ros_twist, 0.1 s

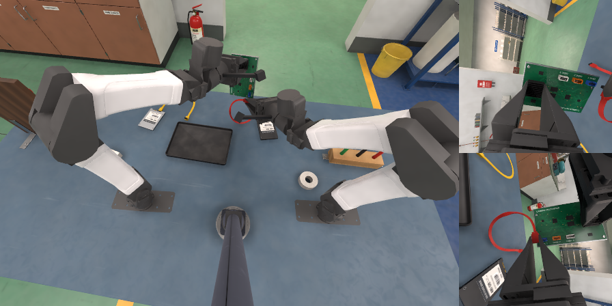R 388 -29 989, 84 43 -32, 35 2 94, 13. L 453 -9 1086, 88 -36 -31, -33 2 -94, 29. Camera -94 4 1478, 49 3 -87, 7 -100 0

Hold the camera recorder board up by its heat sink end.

right_twist: {linear: {x: -0.002, y: 0.011, z: 0.042}, angular: {x: 0.10, y: -0.11, z: 0.05}}
right_gripper: {position: 0.003}
left_twist: {linear: {x: 0.000, y: 0.000, z: 0.000}, angular: {x: 0.00, y: 0.00, z: 0.00}}
left_gripper: {position: 0.019}
